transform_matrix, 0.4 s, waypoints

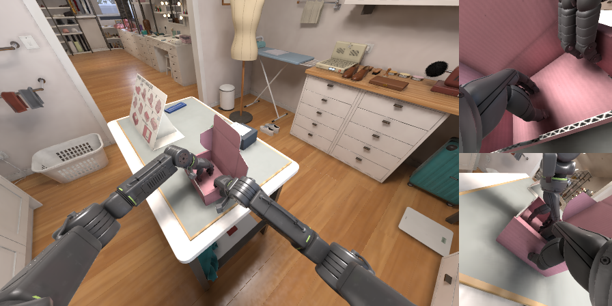R 512 36 845, 16 10 -98, 83 53 19, 4, tips 13 32 102, 18 48 104, 3 49 103, -10 50 101, -23 53 91. L 609 106 824, -1 1 -100, -68 73 2, 40, tips 13 -12 105, 17 -63 105, 4 -67 105, -11 -67 102, -23 -68 92. Base. Head 0 43. Camera 134 -1 1403, 74 0 -68, 0 -100 0
right matrix: -0.538 0.827 0.162 0.512 0.843 0.529 0.097 0.036 -0.006 0.189 -0.982 0.845; gripper: 0.004; thumb: 0.013 0.032 0.102; index: 0.018 0.048 0.104; middle: 0.003 0.049 0.103; ring: -0.010 0.050 0.101; little: -0.023 0.053 0.091
left matrix: -0.735 -0.678 -0.011 0.609 -0.678 0.735 0.014 0.106 -0.001 0.018 -1.000 0.824; gripper: 0.040; thumb: 0.013 -0.012 0.105; index: 0.017 -0.063 0.105; middle: 0.004 -0.067 0.105; ring: -0.011 -0.067 0.102; little: -0.023 -0.068 0.092
base: 0.000 0.000 0.000
head: 0.000 0.743

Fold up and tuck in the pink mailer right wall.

right matrix: -0.538 0.839 0.079 0.513 0.843 0.537 0.040 0.037 -0.008 0.088 -0.996 0.840; gripper: 0.000; thumb: 0.018 0.065 0.082; index: 0.017 0.032 0.096; middle: 0.004 0.043 0.101; ring: -0.010 0.048 0.100; little: -0.023 0.051 0.091
left matrix: -0.736 -0.677 -0.024 0.608 -0.677 0.735 0.022 0.107 0.002 0.032 -0.999 0.819; gripper: 0.043; thumb: 0.013 -0.013 0.105; index: 0.018 -0.068 0.105; middle: 0.004 -0.067 0.106
